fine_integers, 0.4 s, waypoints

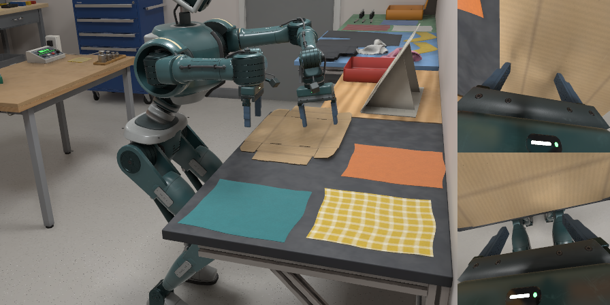R 263 -3 815, 0 0 -100, 3 -100 0, 110. L 491 2 821, 17 0 -99, -99 -2 -17, 90. Base. Camera 809 -1572 1358, -35 86 -37, 93 36 -4
26347,-337,81533,31405,494,-43,11000,49149,171,82051,-21518,21140,-1876,8985,0,0,0

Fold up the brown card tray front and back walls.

26877,-430,82173,31403,497,-18,11000,48605,174,82698,-21521,21150,-1860,8966,2,1,0
